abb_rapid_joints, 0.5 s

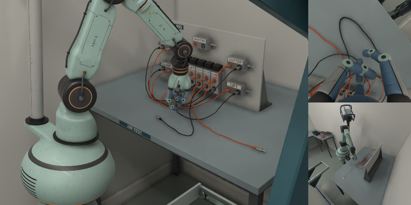R joints 20 11 121 9 41 -126, 355 -117 89, 0 6 -100, -16 99 6, 25, tips 0 29 102, 14 8 147, -15 8 146. Torso joints 249. Base. Camera -644 -1115 778, 59 68 -43, 74 -67 -4
MoveAbsJ [19.7,10.9,121.2,9.3,40.9,-125.9], vmax, fine, tool0;
g_MoveTo 25.3;
Set_thumb [0.0,28.8,101.9];
Set_index [14.2,8.2,146.7];
Set_middle [-14.6,8.2,146.2];
Set_torso [249.4];
Set_base [0.0,0.0,0.0];

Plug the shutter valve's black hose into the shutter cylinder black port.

MoveAbsJ [6.5,8.3,124.4,4.3,38.7,-111.5], vmax, fine, tool0;
g_MoveTo 25.7;
Set_thumb [0.0,28.8,102.9];
Set_index [14.6,8.3,146.9];
Set_middle [-14.4,7.8,146.7];
Set_base [0.2,0.0,0.0];
